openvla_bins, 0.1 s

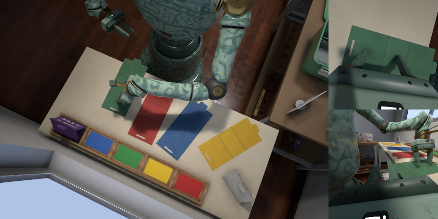R -158 -346 1091, 78 62 -9, -59 69 -43, 24. L -189 -82 1093, -47 4 88, 35 -91 22, 79. Base. Camera 1062, 0 -23 -97

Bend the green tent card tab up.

130 131 132 127 120 131 55 131 120 130 128 131 142 185 128 128 128
